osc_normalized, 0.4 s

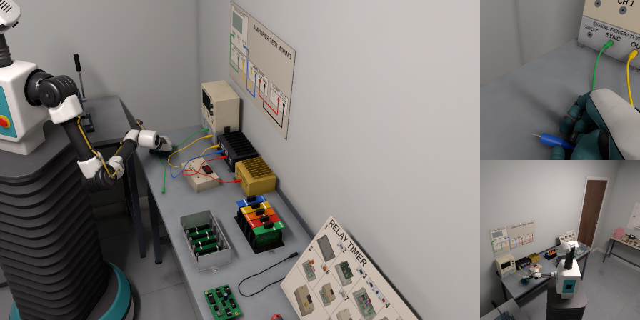R 425 -305 6, 23 44 -87, 88 -47 0, 8, tips 18 31 105, 18 64 107, 6 44 74, -10 40 66, -21 39 59. Base. Camera -1124 -1164 1207, 78 23 -58, 31 -95 3

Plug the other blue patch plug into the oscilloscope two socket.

[0.005, 0.016, -0.062, 0.006, 0.002, -0.012, 0.94, 0.006, 0.036, -0.009, 0.006, -0.033, -0.015, 0.007, -0.001, -0.020, -0.001, -0.001, -0.021, -0.001, -0.001, -0.021, 0.000, 0.000, 0.000]
